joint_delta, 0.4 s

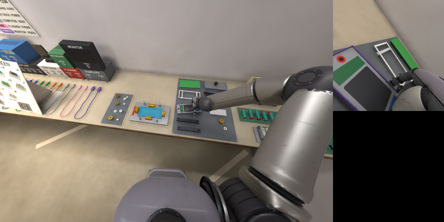R joints 125 30 20 113 37 30 -66, 514 -150 20, 1 0 -100, 100 4 1, 45, tips 12 -1 106, 14 78 107, 5 36 54, -8 34 49. Torso joints 763. Base. Head 2 58. Camera 121 1 597, 53 2 -85, 4 -100 0

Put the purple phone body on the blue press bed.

R659444449550666437429486t502535498i501466497m500501499r500501498
